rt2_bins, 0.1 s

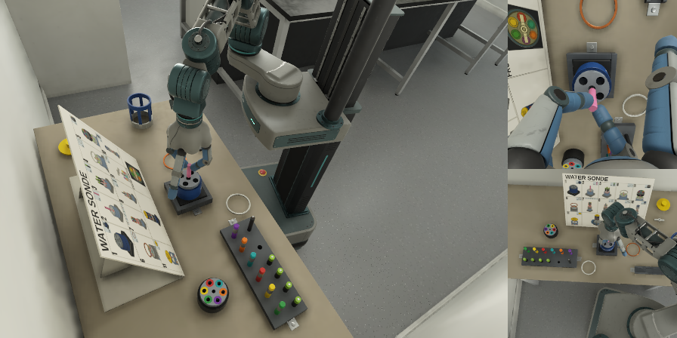R 410 241 145, 0 0 -100, -84 55 0, 5, tips 0 -11 156, 109 0 150, 0 13 156, -109 0 150. Camera 525 795 819, -32 -57 -76, -94 31 16

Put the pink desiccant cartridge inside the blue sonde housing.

0 128 128 126 128 128 128 255 128 128 128 128 128 128 128 128 128 128 128 128
